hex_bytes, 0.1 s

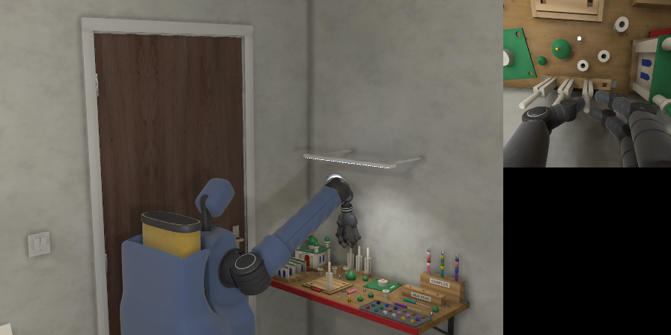R 490 902 3124, 10 99 9, -68 1 73, 11, tips 0 -15 176, 15 23 178, -15 14 176. Base. Camera 1049, 0 16 99, 100 1 0

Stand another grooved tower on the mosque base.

800800800800800800FFF8008008008008008008007ED7ED800800800
